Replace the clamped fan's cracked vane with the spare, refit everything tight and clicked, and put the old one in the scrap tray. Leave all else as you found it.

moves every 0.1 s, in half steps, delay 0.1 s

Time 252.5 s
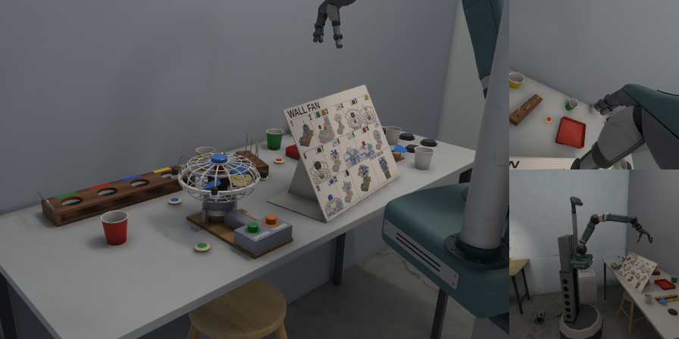C521 R549543594500600500464500593096t515488623i521606624m504606625e595488486

hold
B500500502
B500500506
B500500512
B500500518
B500500524
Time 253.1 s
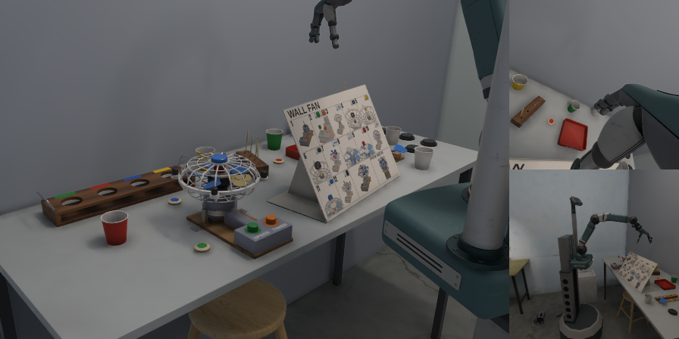C521 R544543591500600500461500592096t515488623i521606624m504606625e594488485

R498500499 B500500529
B500500535
B500500540
B500500545
B500500550
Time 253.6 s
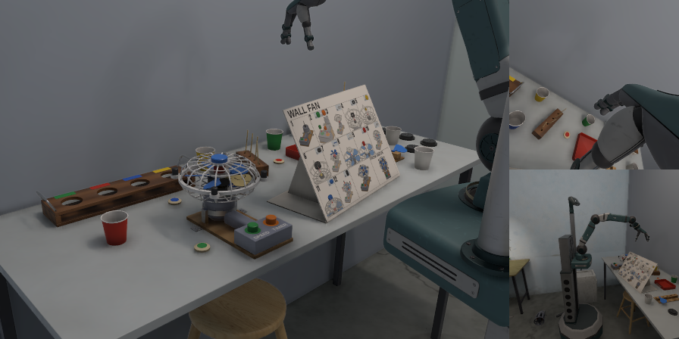C521 R526543582500600500450500587096t515488623i521606624m504606625e589488483

B500500555
R499500497 B500500560
B500500563
B500500567
B500500570
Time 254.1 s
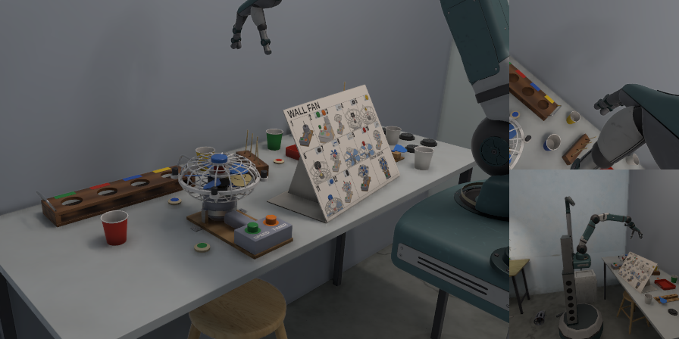C521 R492543555500600499430500572096t515488623i521606624m504606625e578488474

B500500574
B500500577
B500500580
R499500498 B500500582
B500500582
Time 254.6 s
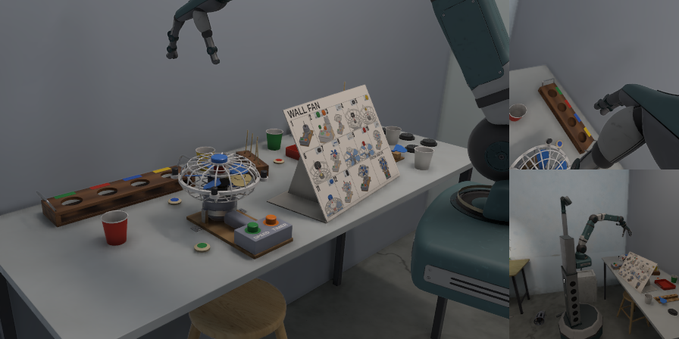C521 R463543514500600499412500548096t515488623i521606624m504606625e568488462

B500500583
B500500585
B500500585
B500500585
B500500585
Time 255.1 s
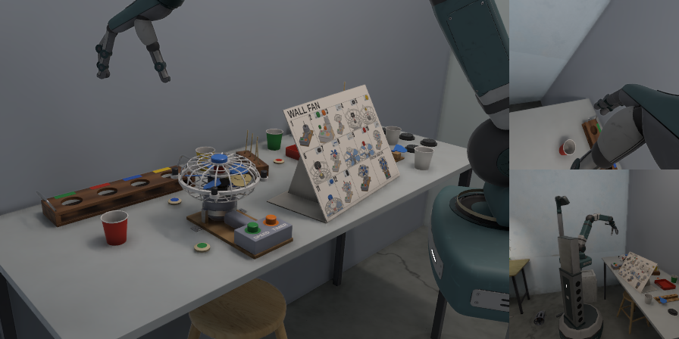C521 R446543462500600499402500518096t515488623i521606624m504606625e562488445

B500500585
B500500584
B500500581
B500500579
B500500577
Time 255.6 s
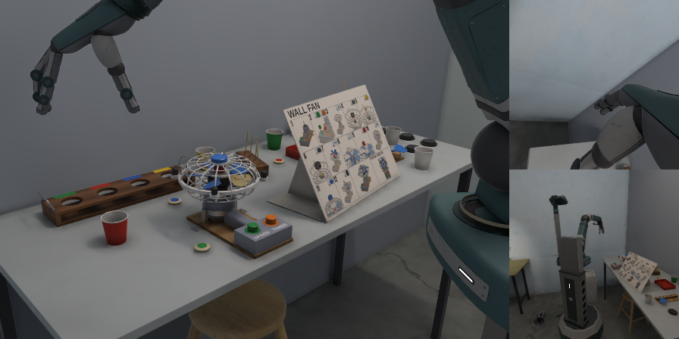C521 R446543408500600499401500487096t515488623i521606624m504606625e562488429

B500500574
B500500570
B500500567
R500500502 B500500564
B500500560
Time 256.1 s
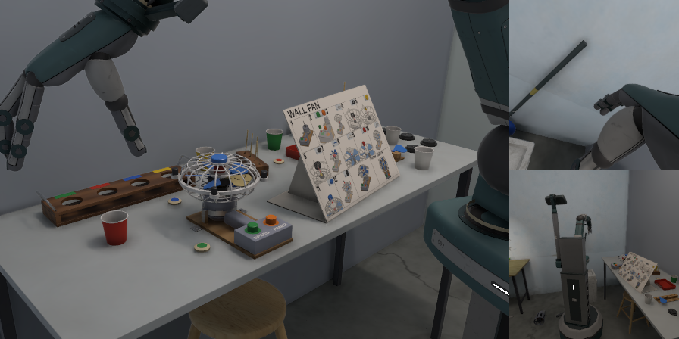C521 R460543365500600499408500461096t515488623i521606624m504606625e566488415

B500500555
B500500550
B500500546
R500498500 B500500540
B500500535
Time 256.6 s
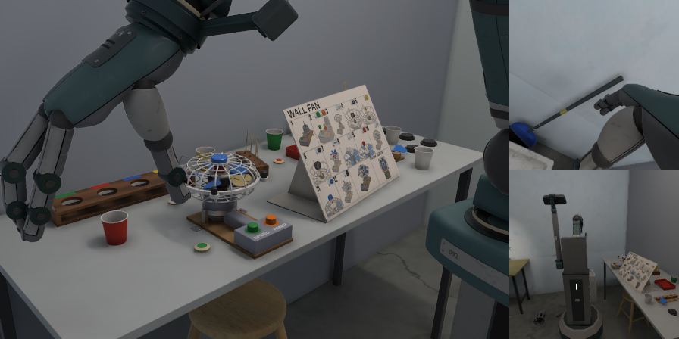C521 R475543337500600500417500445096t515488623i521606624m504606625e570488406

B500500529
B500500524
R499500502 B500500518
B500500513
R499500502 B500500507
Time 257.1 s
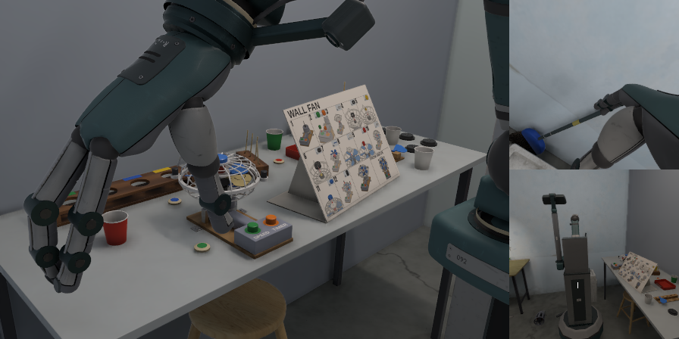C521 R484543326500600500422500438096t515488623i521606624m504606625e573488403

B500500499
B502500490
B504500480
B507500470
R497502501 B509500461
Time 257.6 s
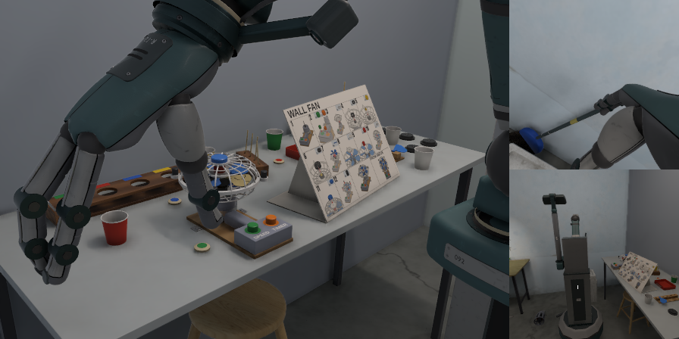C521 R478543332500600500419500442096t515488623i521606624m504606625e570488404

B510500452
B512499444
R499498502 B514499438
B515499433
B516499428
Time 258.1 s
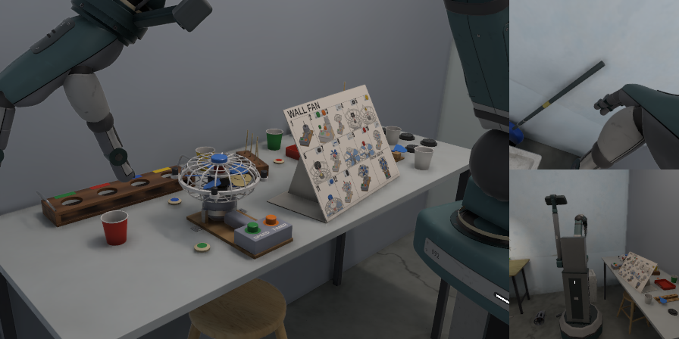C521 R452543361500600500408500461096t515488623i521606624m504606625e558488411

R501500503 B517499424
B517499421
B517499420
R500500502 B517498419
B517498421
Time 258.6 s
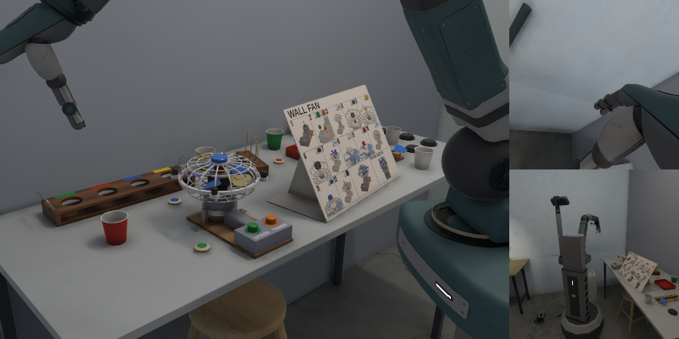C521 R429543408500600500400500490096t515488623i521606624m504606625e545488424

B517499425
B516499430
B515499433
B513499439
R500498500 B512499446
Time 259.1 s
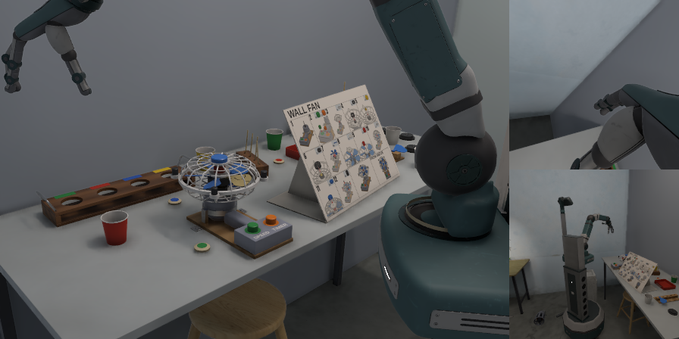C521 R421543453500600500401500516096t515488623i521606624m504606625e537488438

R501498498 B510499455
B508499464
B506499474
R502500499 B504499483
R501500497
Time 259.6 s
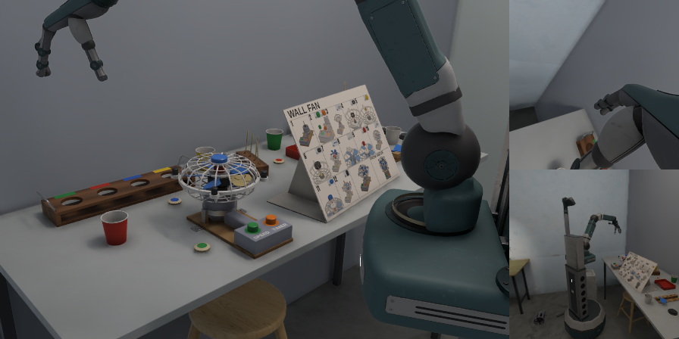C521 R421543474500600500404500528096t515488623i521606624m504606625e535488445

hold
hold
hold
R498500501
hold
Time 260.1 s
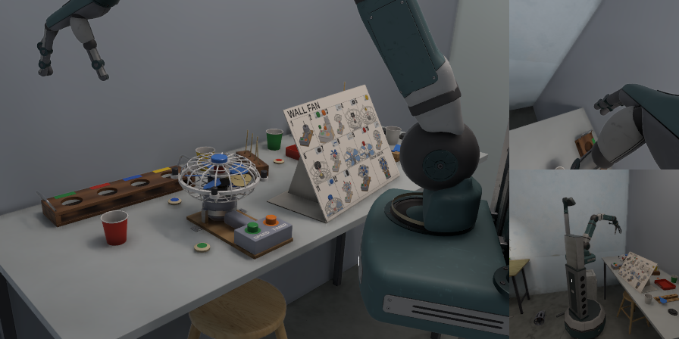C521 R421543475500600500404500529096t515488623i521606624m504606625e535488446

R500500500
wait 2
Rm500499500 B500500500
Ri498500500m500488501
Ri496500500m500457488
Ri495500500m501441464
Ri496500500m502454454
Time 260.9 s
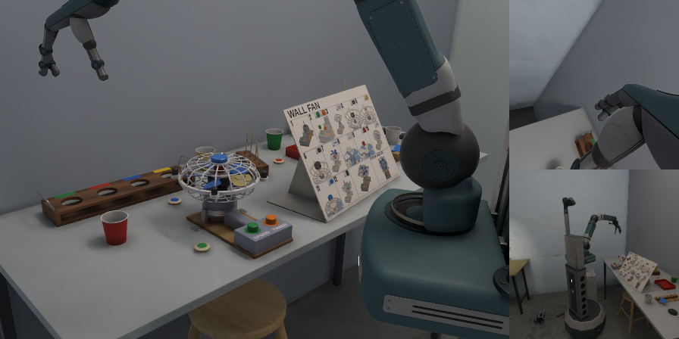C521 R421543475500600500404500529083t515488623i518606624m504566615e535488446

Rm502478463
Rm501495483
Rm500498493
Rm500499495
R507502502t500510501i500485501
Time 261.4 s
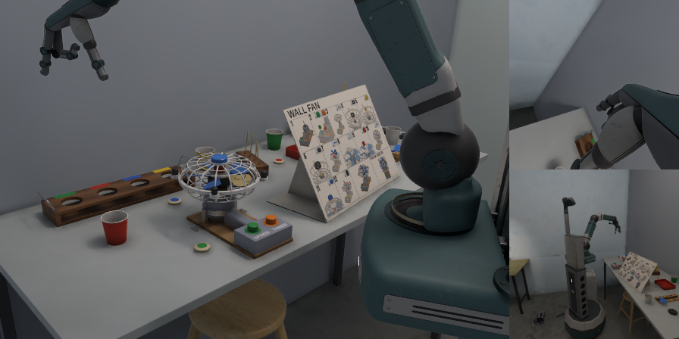C521 R421543475500600500404500529072t515488623i516605624m506544576e535488446

R523508504t500512501i500483501
R545516510502502499500t500513501i500485501
R566522515504502499500t500512500i500487500
R580528518504502499500t500513500i500487500
R589532519506502498500t500513500i500488500
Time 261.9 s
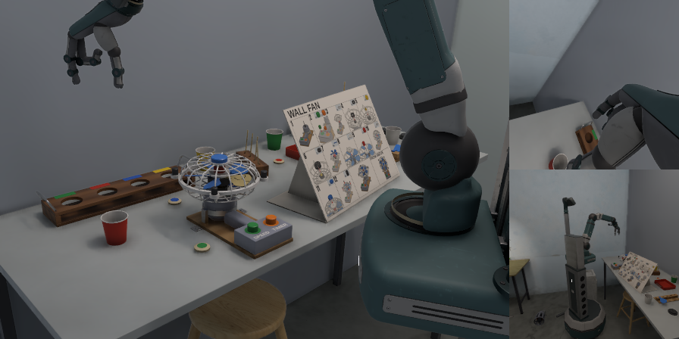C521 R435548478500600502405500530042t515506624i516582625m506543574e546483444

R592534520506502498500t500512500i500495500
R592536522506504498500t500502500i500498500
R590538523504506499500t501513498i501485497m500500498
R588540522503506497500t500502500i500498500m500500501
R581542520505504496500t500503500m500500501
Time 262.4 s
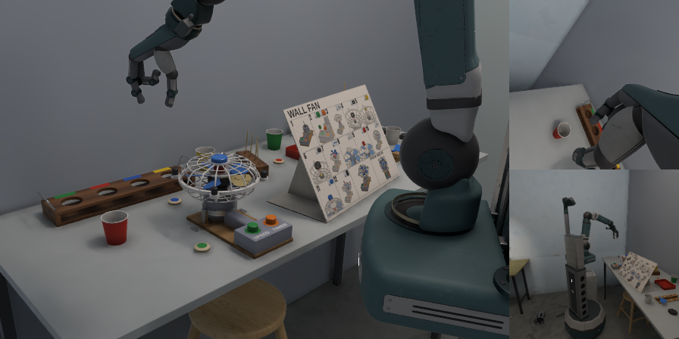C521 R459559483502600506406499534020t516521624i516568624m506543573e564479439

R567542517503504497500
R551540515503504497500
R530536510
R516526507
R506512504500502500500
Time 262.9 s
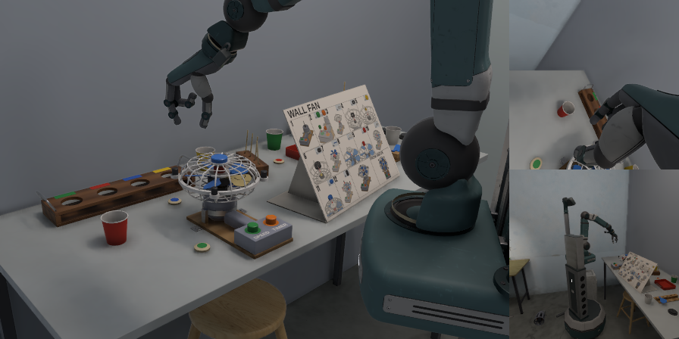C521 R471568486503600508407500536025t515519624i516574625m506543575e568479437

hold
hold
R504514511500502500500t500503500i500497500
R512532525500506500500t501516497i501485497m500500498
R518550540500510500500t500506499i500494499m500500499
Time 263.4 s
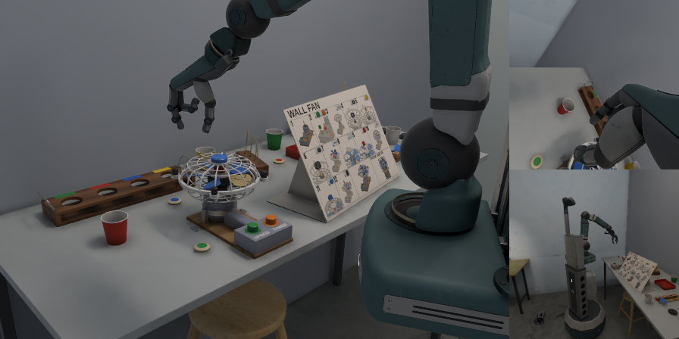C521 R472572488503600508408500539019t516522624i516570625m506543574e567479438

R524566551500514500500t501518495i502482495m500500497
R526576556500516500500t499494502i499507502m500500501
R526582556500514500500t499493502
R521582548500512500500
R516578537500508500500
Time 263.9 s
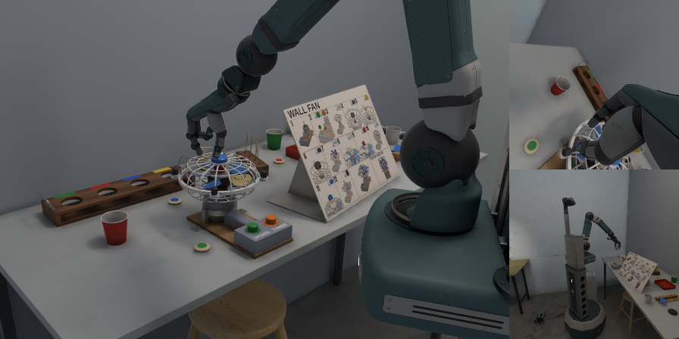C521 R478593501505600507414500550018t515524624i516570626m506543574e556481447

R512566521502504499500
R508550510
R504528505
hold
hold
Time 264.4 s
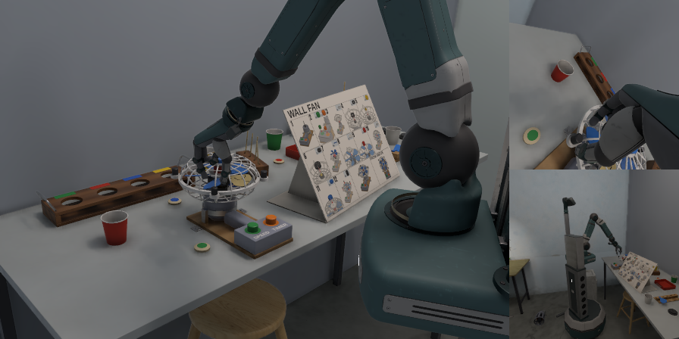C521 R480604505505600508415500552020t515522624i515571626m506543574e549484453

hold
R501512502500502500500t501506500i500494500
R501526502
R501530502i500493500
R501526502t500505500i500493500
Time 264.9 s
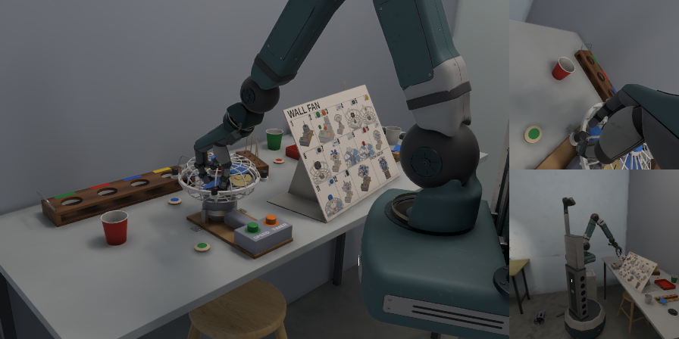C521 R480608505505600508415500553012t515527624i516566626m506543574e546486455

R500516500t500504500i500493500
Rt499504500i500493500
Rt500505500i501493500
R500500500t500505500i501497499
Rt500501500i501496499
